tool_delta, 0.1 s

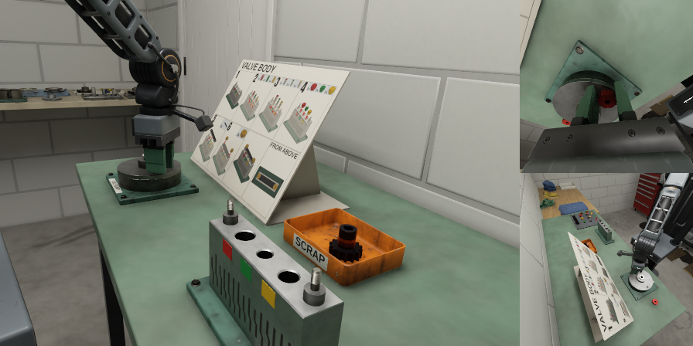R -190 230 698, 0 100 -1, -16 -1 -99, 28. Camera 297, 1 33 95, 100 -4 0

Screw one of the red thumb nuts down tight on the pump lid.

R499504500500500561494
